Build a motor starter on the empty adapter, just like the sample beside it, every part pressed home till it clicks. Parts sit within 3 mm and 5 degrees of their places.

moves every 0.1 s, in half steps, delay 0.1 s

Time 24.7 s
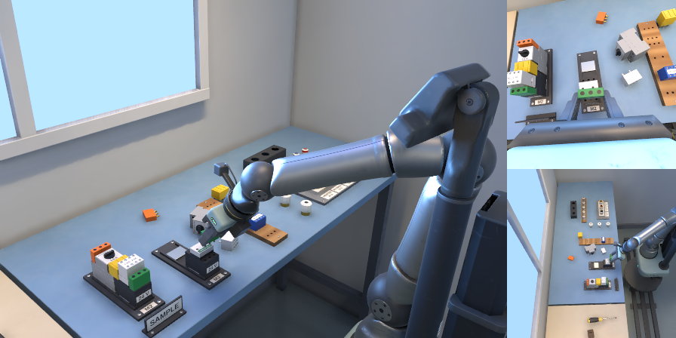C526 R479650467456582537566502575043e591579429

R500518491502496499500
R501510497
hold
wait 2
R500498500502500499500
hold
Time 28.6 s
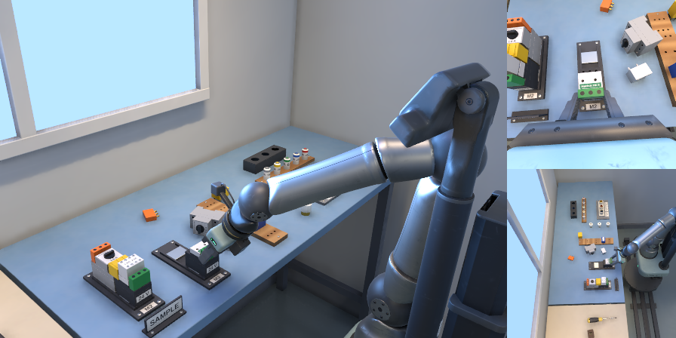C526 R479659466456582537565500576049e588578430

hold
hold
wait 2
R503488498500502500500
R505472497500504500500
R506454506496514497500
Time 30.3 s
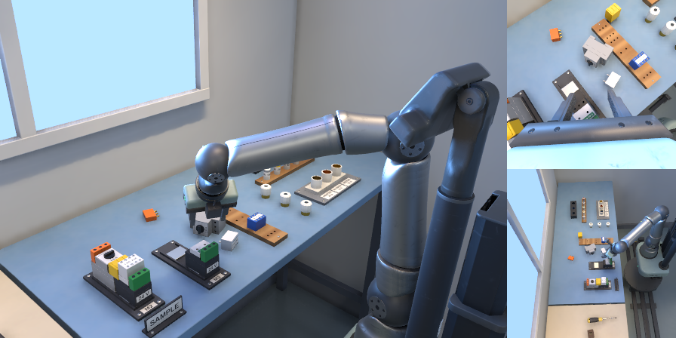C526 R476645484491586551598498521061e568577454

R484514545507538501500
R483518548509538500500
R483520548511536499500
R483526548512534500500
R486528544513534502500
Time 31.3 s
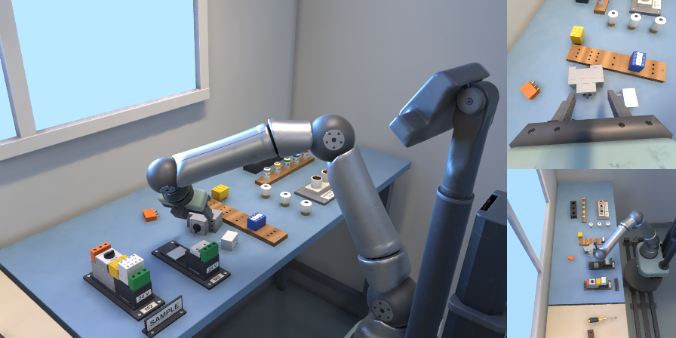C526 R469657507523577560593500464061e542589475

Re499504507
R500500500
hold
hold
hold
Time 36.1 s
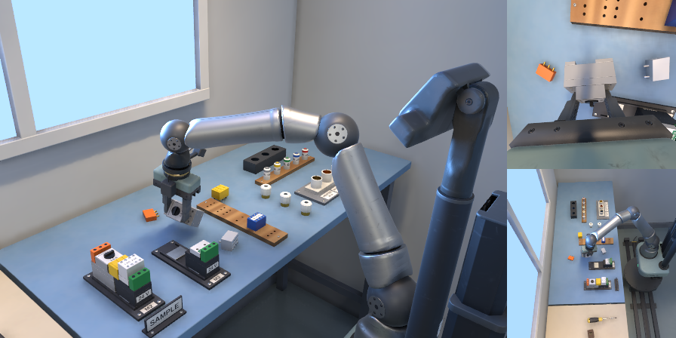C526 R455656504489599508587514452046e551591488

R504478470470504519500
R505478468469504517500
R503478469470506517500
R503480469470506517500
R504480470468504516500
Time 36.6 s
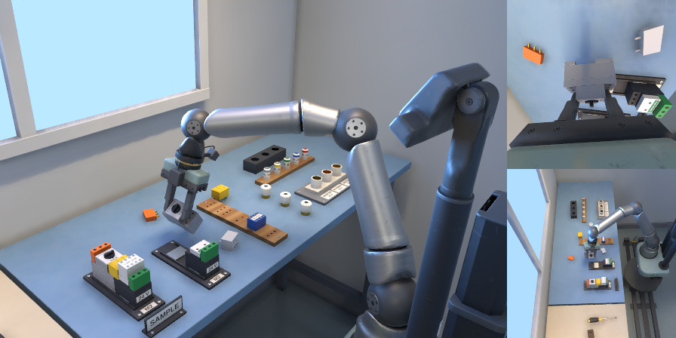C526 R456650496472594481582513444046e561590492

R504482470468504516500
R504482470468504516500
R504482470468504516500
R503484473468504516500
R503486473471504514500
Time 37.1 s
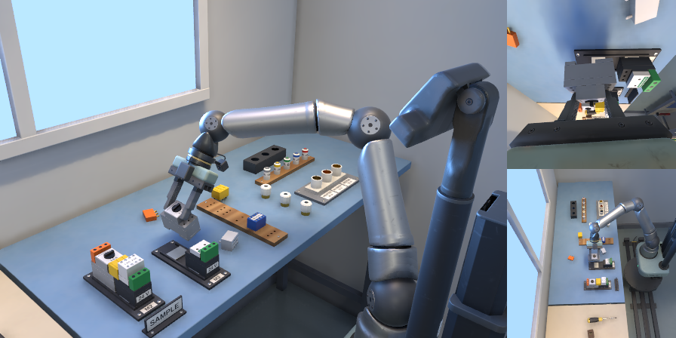C526 R456645487457578455578506437046e570592498

R503490476475502512500
R503494480478502510500
R503498485483502507500
R503500489489500504500
R502504495492500502500
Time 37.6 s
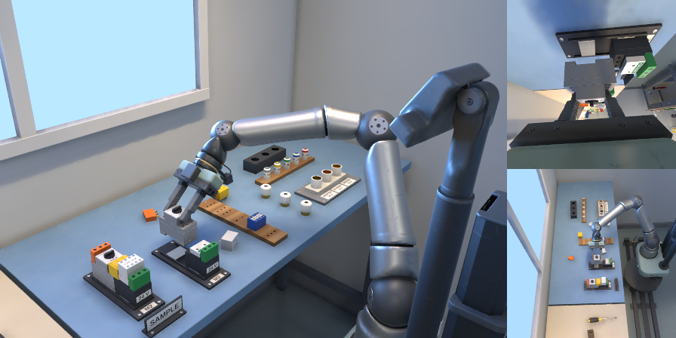C526 R457644482451565443576501435046e575596505

hold
hold
R500500500
hold
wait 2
R500510500
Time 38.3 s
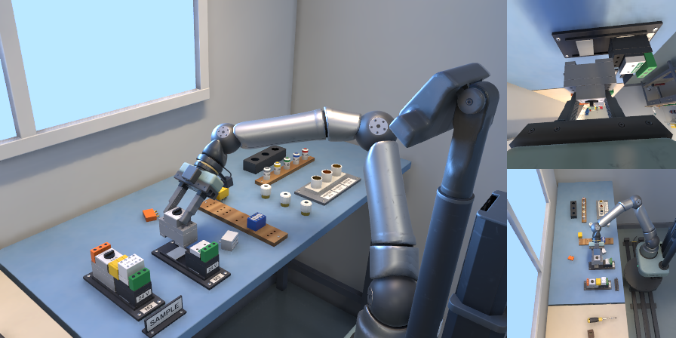C526 R457645482450564442576500435046e576596505

R502522499501500502500
R502536499
R501544502
R501542502
R500530500
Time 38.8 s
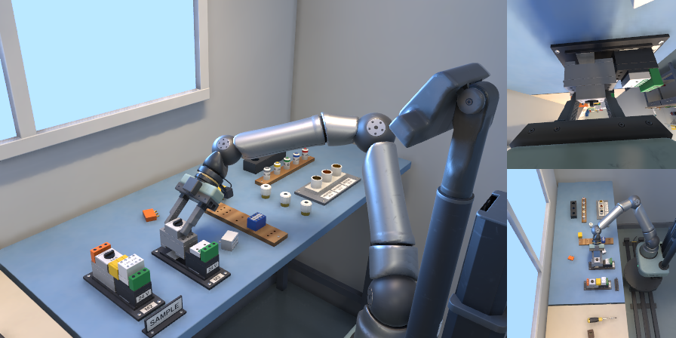C526 R457654482450564442576501435046e575599509

R500522500
R501514502
R501506502
R500504500
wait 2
R500508500
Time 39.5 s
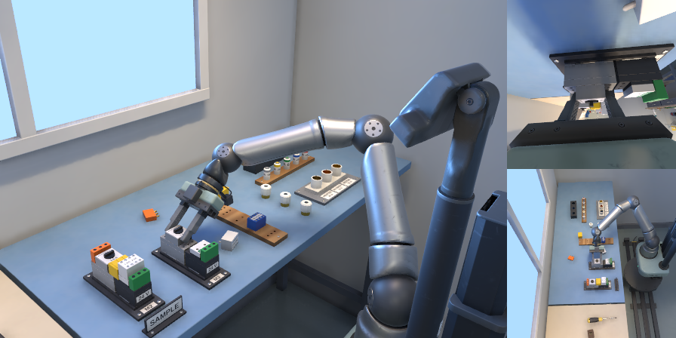C526 R457657482450564442576501435046e575600510

R499514498
R499518498502500499500
R498524497
R498526497
R498530497
R496530497503500496500
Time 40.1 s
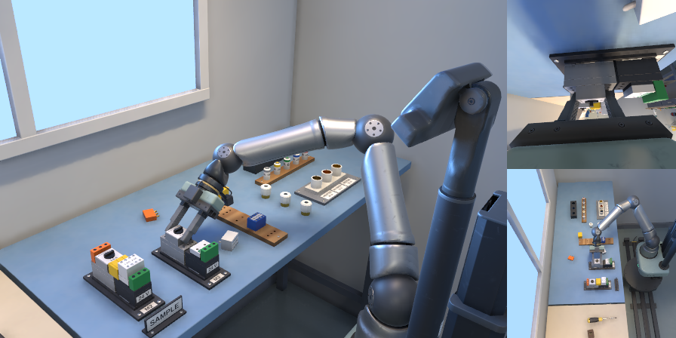C526 R457658482449564442576502435046e575600510

hold
R498528497
hold
R498526497
R499518498502500499500
R500510500
R500504500500500500500
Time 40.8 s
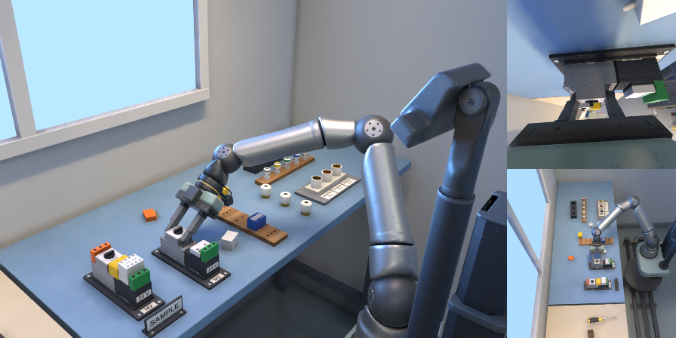C526 R457658482449564442576501435046e575600510

R500500500500500500507
R501498502
R501496502
R501494502
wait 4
R501496502501500502516
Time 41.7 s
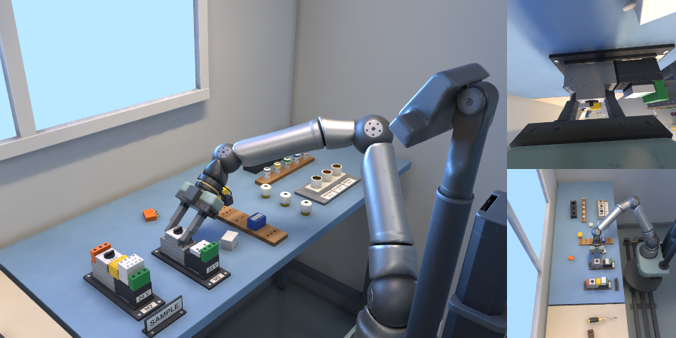C526 R457658482449564442576501435046e575600510

hold
hold
hold
hold
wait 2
R499490498499500498497
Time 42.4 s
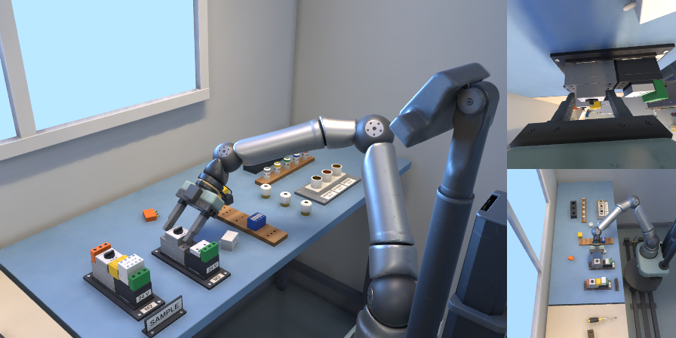C526 R457657482449564442576502435062e575600510

R501478502500502496497
R506468519499508487500
R511464537497514479500
R514474550497518474500
R514484554498520471500
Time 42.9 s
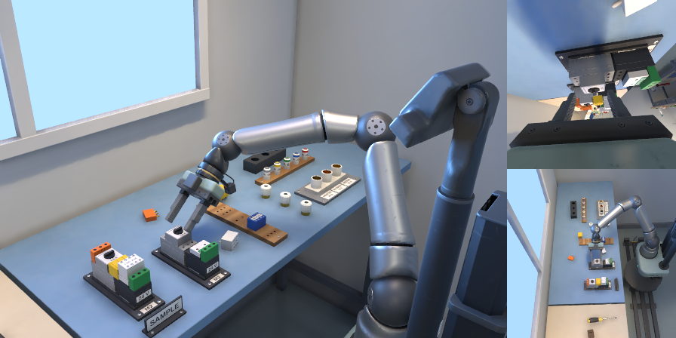C526 R459650488453569445570492429059e574595503

R515492556500520470500
R517498555500522470500
R515500556501524472500
R515502556501524472500
R517504555502524471500
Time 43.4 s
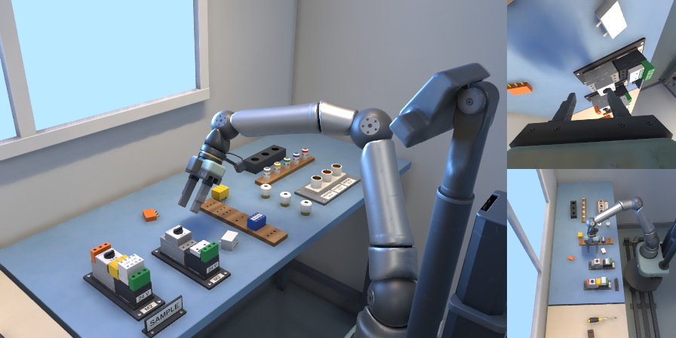C526 R463648503462580454549475416059e569593499

R516504557503526473500
R515504556504526475500
R515506556504526475500
R515508556504526475500
R515510556505526476500
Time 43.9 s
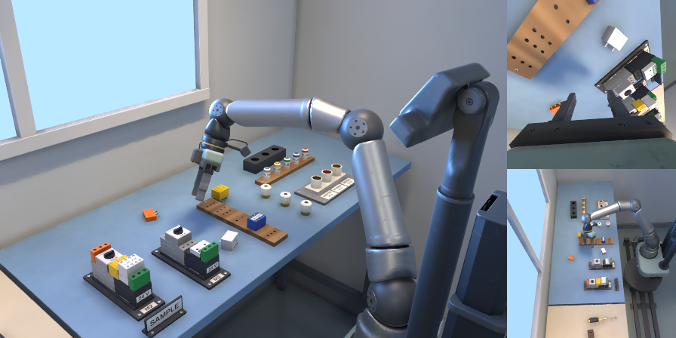C526 R468650519474590464519468407059e563594499

R517510555505528476500
R517508555506528478500
R515510556508528477500
R515512556509528479500
R515512556510528481500
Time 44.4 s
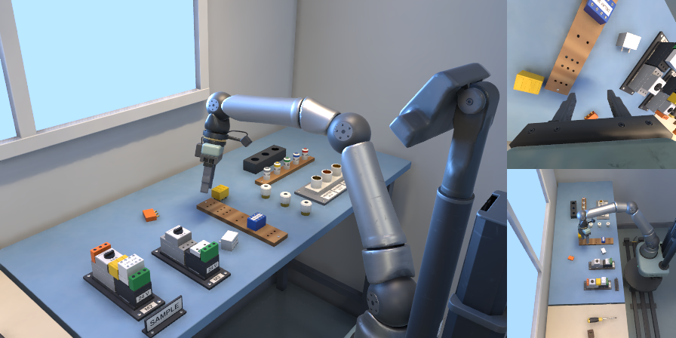C526 R472652534486596475487473405059e556597501

R517512555510530481500
R515514556510530481500
R515514556512530480500
R514516554513530482500
R514518550512526484500
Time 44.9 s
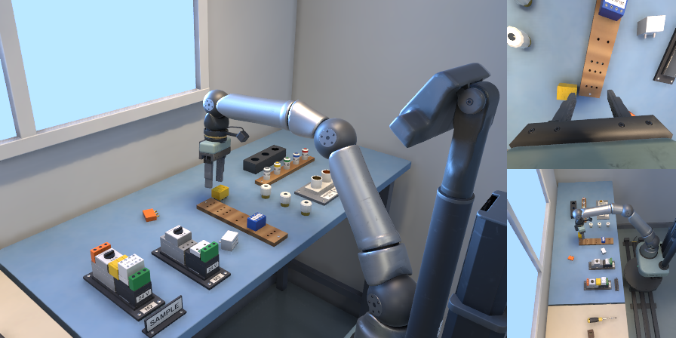C526 R476656550499599487456488411059e549603504

R515518544511522487500
R510516534509518491500
R505514522506512494500
R503514514505508497500
Re504502507
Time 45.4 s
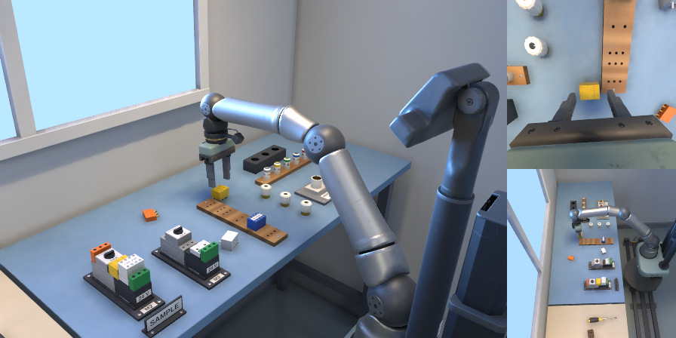C526 R479661559507600494441499419059e545606506

hold
hold
hold
hold
R500510500
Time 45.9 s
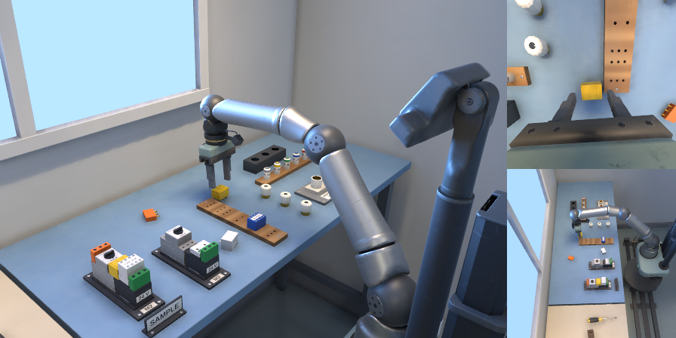C526 R479661560507600495440500420059e546606506

R502520499
R503528501499502498500
R500532500
R500528500
R502518499
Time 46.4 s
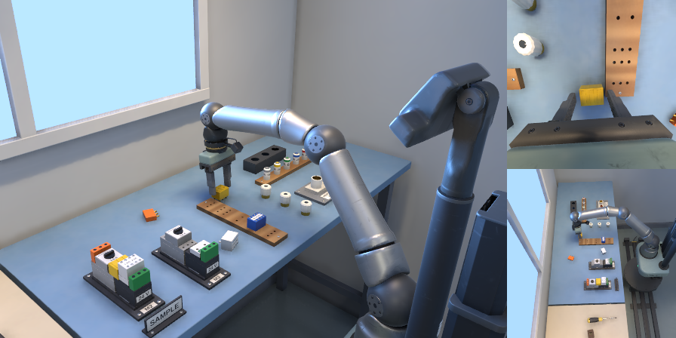C526 R480668559508600494439500421059e546607507

R500508500
hold
R500500500500500500475
hold
hold
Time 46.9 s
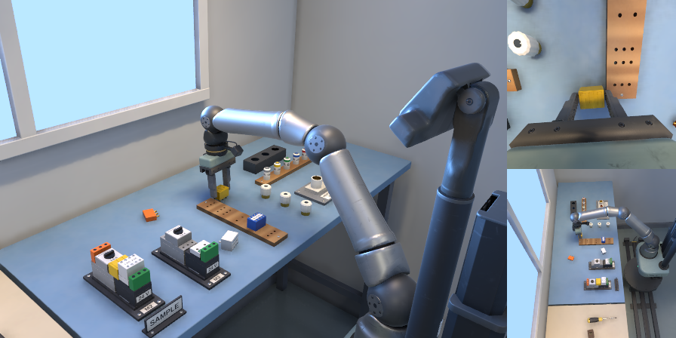C526 R480669559508600494439500421043e547607507

hold
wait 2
R500488500
R500474496
R495464471
R491458443500502500500
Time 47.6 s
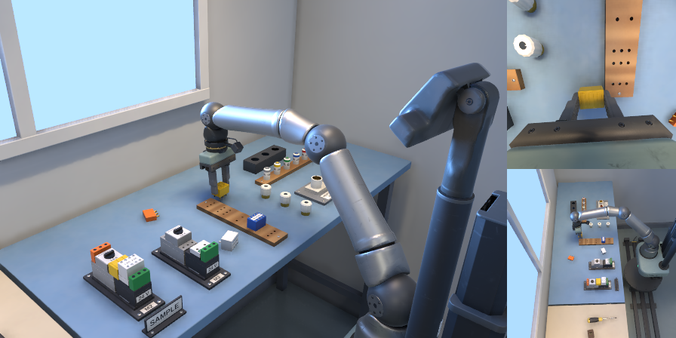C526 R479665557508600494439500421043e547605505

R489456422
R488460413
R487464407500502500500
R486468405
R487470407
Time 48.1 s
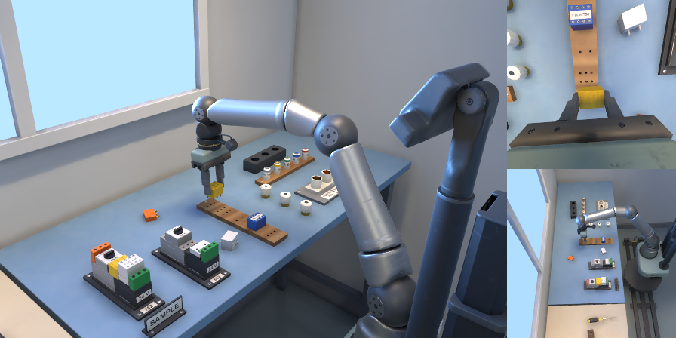C526 R476654533507600495438501422043e550593491

R486472405498502501500
R486474405
R486476405499502498500
R486478405499502498500
R486482405e508486468
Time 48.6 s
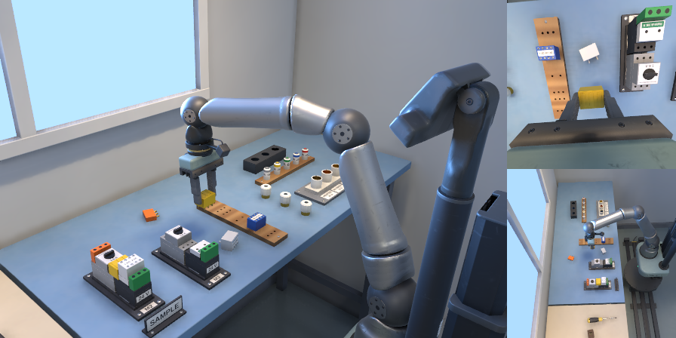C526 R472647506508600494436500423043e552587479

R485486403
R486492405498502501500
R488498413
R489506426500502500500
R489518444
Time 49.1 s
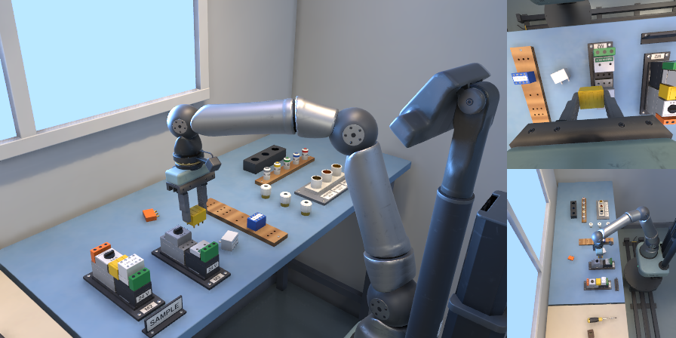C526 R468646482507600494435500424043e553584471

R495524462
R498522480
R498516492
R499508498
hold
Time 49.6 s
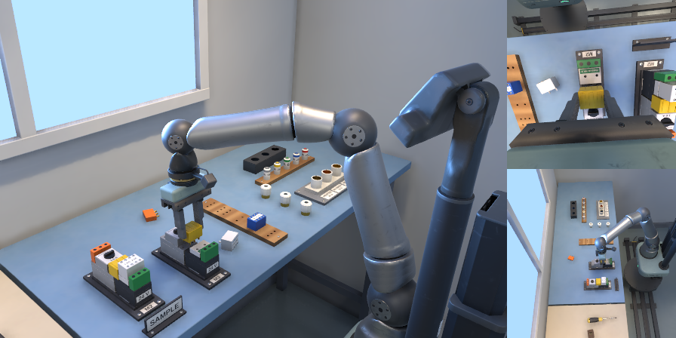C526 R467651476507600494435500424043e553584469

hold
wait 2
R500508500
R498516501
R499520503
R501520502
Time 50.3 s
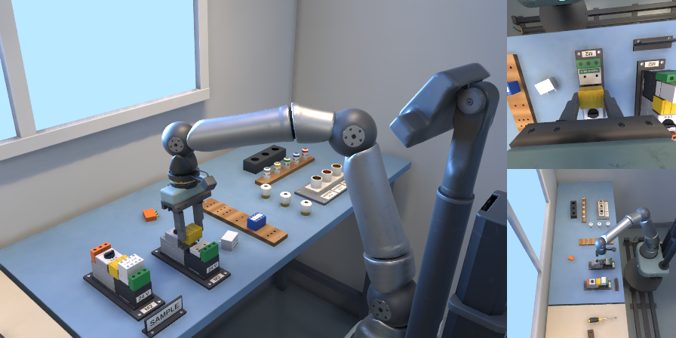C526 R467653476507600494435500424043e552584470

R500518500
R500514500
R500510500
hold
hold
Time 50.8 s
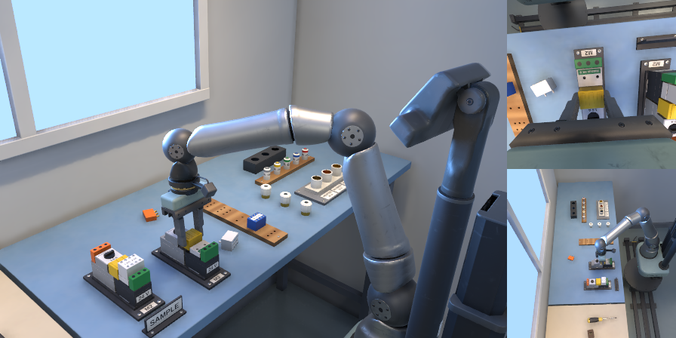C526 R467656476507600494435500424043e552584470

R500514500
R500522500
R500524500
R500526500500500500500
R500526500
R500524500
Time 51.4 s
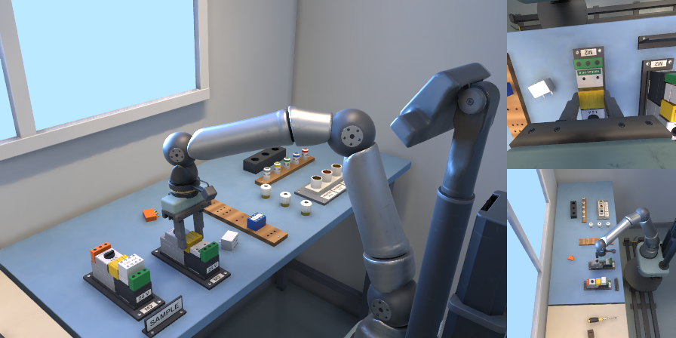C526 R467658476507600494435500424043e552584470

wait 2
R500516500
R500508500
R500504500
R500500500500500500509
R500498500
hold
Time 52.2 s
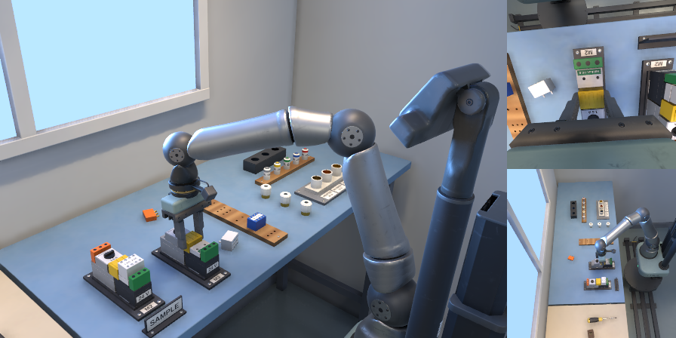C526 R467658476507600494435500424043e552584470

hold
R500498500500500500517
hold
hold
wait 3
R500488500
